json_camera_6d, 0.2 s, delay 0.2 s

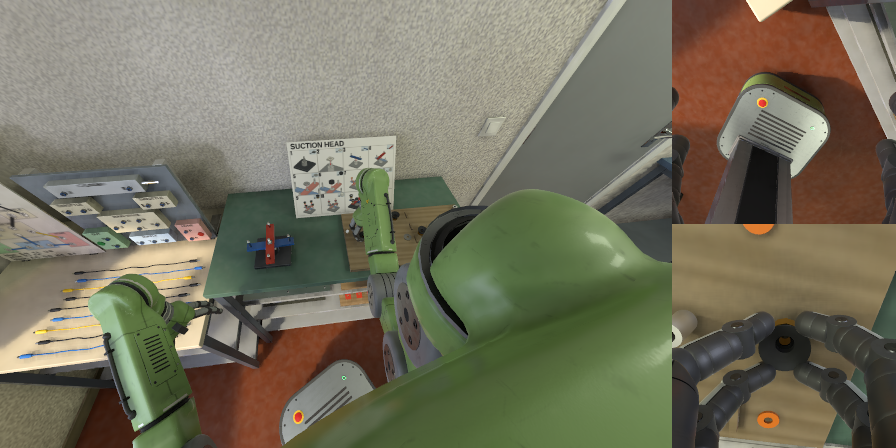R 105 37 837, 0 62 78, -95 24 -19, 12, tips 19 -13 147, 18 15 146, -18 14 146, -18 -14 146. L -387 296 610, 0 62 78, 44 -70 56, 126, tips 18 74 147, 18 -74 147, -18 -74 147, -18 74 147. Base. Head -35 52. Camera 733, 0 -62 -79
{"right": {"position": [0.105, 0.037, 0.837], "rotation": [0.309, 0.745, -0.591, -0.951, 0.244, -0.190], "gripper": 0.012, "thumb": [0.019, -0.013, 0.147], "index": [0.018, 0.015, 0.146], "middle": [-0.018, 0.014, 0.146], "ring": [-0.018, -0.014, 0.146]}, "left": {"position": [-0.387, 0.296, 0.610], "rotation": [-0.896, -0.349, 0.276, 0.445, -0.702, 0.556], "gripper": 0.126, "thumb": [0.018, 0.074, 0.147], "index": [0.018, -0.074, 0.147], "middle": [-0.018, -0.074, 0.147], "ring": [-0.018, 0.074, 0.147]}, "base": [0.000, 0.000, 0.000], "head": [-0.610, 0.901]}

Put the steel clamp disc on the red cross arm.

{"right": {"position": [0.104, 0.040, 0.840], "rotation": [0.310, 0.745, -0.590, -0.951, 0.244, -0.191], "gripper": 0.000, "thumb": [0.018, -0.008, 0.145], "index": [0.018, 0.008, 0.144], "middle": [-0.018, 0.008, 0.144], "ring": [-0.018, -0.007, 0.144]}, "left": {"position": [-0.387, 0.296, 0.610], "rotation": [-0.896, -0.349, 0.276, 0.445, -0.703, 0.555], "gripper": 0.126, "thumb": [0.018, 0.074, 0.147], "index": [0.018, -0.074, 0.147], "middle": [-0.018, -0.074, 0.147], "ring": [-0.018, 0.074, 0.147]}, "base": [0.000, 0.000, 0.000], "head": [-0.609, 0.901]}
